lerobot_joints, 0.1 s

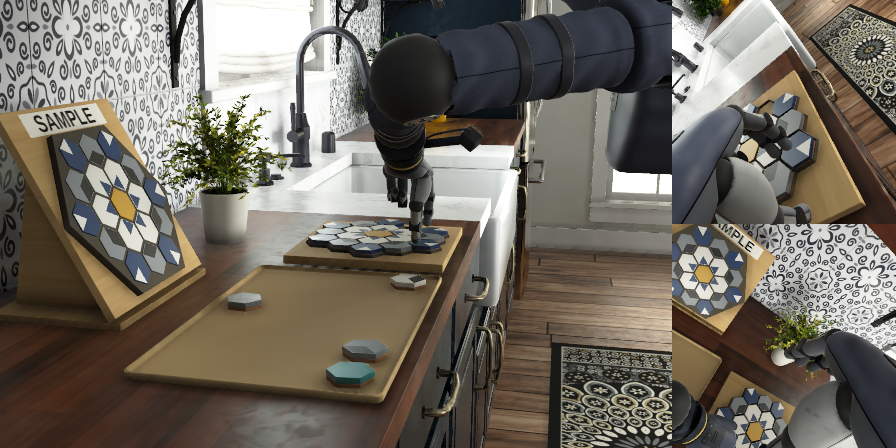R joints 127 14 -84 101 91 -96 87, 440 34 1329, 0 0 -100, 100 0 0, 96, tips 15 -12 123, 21 106 124, 4 106 125, -13 107 122, -28 104 102. L joints 82 38 -102 114 88 -32 -15, 412 -10 984, 1 -15 -99, -6 99 -15, 55, tips 15 -12 124, 23 -82 125, 6 -82 125, -10 -41 64, -22 -39 58. Torso joints 778. Camera 148 1341 1283, 28 -94 -21, -96 -28 0
{"right_j1.pos": 127.0, "right_j2.pos": 14.3, "right_j3.pos": -83.6, "right_j4.pos": 101.5, "right_j5.pos": 91.4, "right_j6.pos": -96.2, "right_j7.pos": 87.2, "right_grip.pos": 100, "right_thumb_x.pos": 14.9, "right_thumb_y.pos": -12.0, "right_thumb_z.pos": 123.1, "right_index_x.pos": 21.1, "right_index_y.pos": 105.6, "right_index_z.pos": 124.2, "right_middle_x.pos": 3.9, "right_middle_y.pos": 106.3, "right_middle_z.pos": 125.3, "right_ring_x.pos": -12.5, "right_ring_y.pos": 106.7, "right_ring_z.pos": 121.6, "right_little_x.pos": -28.1, "right_little_y.pos": 104.4, "right_little_z.pos": 102.2, "left_j1.pos": 81.8, "left_j2.pos": 38.4, "left_j3.pos": -102.4, "left_j4.pos": 114.4, "left_j5.pos": 87.8, "left_j6.pos": -31.9, "left_j7.pos": -15.4, "left_grip.pos": 57, "left_thumb_x.pos": 15.0, "left_thumb_y.pos": -12.1, "left_thumb_z.pos": 124.2, "left_index_x.pos": 23.5, "left_index_y.pos": -81.6, "left_index_z.pos": 125.3, "left_middle_x.pos": 6.5, "left_middle_y.pos": -81.9, "left_middle_z.pos": 125.4, "left_ring_x.pos": -10.2, "left_ring_y.pos": -40.8, "left_ring_z.pos": 64.0, "left_little_x.pos": -21.8, "left_little_y.pos": -39.3, "left_little_z.pos": 57.7, "t1.pos": 777.7}

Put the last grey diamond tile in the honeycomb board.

{"right_j1.pos": 127.1, "right_j2.pos": 14.4, "right_j3.pos": -83.6, "right_j4.pos": 101.5, "right_j5.pos": 91.4, "right_j6.pos": -96.2, "right_j7.pos": 87.2, "right_grip.pos": 100, "right_thumb_x.pos": 14.9, "right_thumb_y.pos": -12.0, "right_thumb_z.pos": 123.1, "right_index_x.pos": 21.1, "right_index_y.pos": 105.6, "right_index_z.pos": 124.2, "right_middle_x.pos": 3.9, "right_middle_y.pos": 106.3, "right_middle_z.pos": 125.3, "right_ring_x.pos": -12.6, "right_ring_y.pos": 106.7, "right_ring_z.pos": 121.6, "right_little_x.pos": -28.2, "right_little_y.pos": 104.3, "right_little_z.pos": 102.2, "left_j1.pos": 82.6, "left_j2.pos": 47.0, "left_j3.pos": -103.1, "left_j4.pos": 117.5, "left_j5.pos": 93.8, "left_j6.pos": -33.5, "left_j7.pos": -23.7, "left_grip.pos": 57, "left_thumb_x.pos": 15.0, "left_thumb_y.pos": -12.2, "left_thumb_z.pos": 124.2, "left_index_x.pos": 23.5, "left_index_y.pos": -81.8, "left_index_z.pos": 125.3, "left_middle_x.pos": 6.4, "left_middle_y.pos": -82.1, "left_middle_z.pos": 125.4, "left_ring_x.pos": -10.2, "left_ring_y.pos": -40.8, "left_ring_z.pos": 65.3, "left_little_x.pos": -20.8, "left_little_y.pos": -39.3, "left_little_z.pos": 59.5, "t1.pos": 777.6}
